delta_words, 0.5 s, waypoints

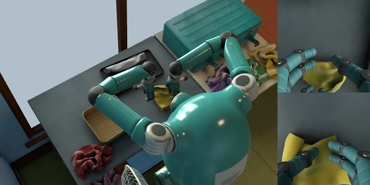R 221 1643 1003, 1 100 -2, 43 -3 -90, 16, tips 0 -17 146, 12 16 146, -12 16 146. L 79 1582 958, 0 100 -2, -42 2 91, 25, tips 0 22 146, 12 -21 147, -12 -21 146. Base. Camera 2466, 2 85 52, 100 -2 0

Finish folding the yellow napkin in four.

R down 20 away 1 ccw 2 open 1t500500500i500500500m500500500 L right 3 down 4 near 4 ccw 7t500500500i500499500m500500500 B500500500
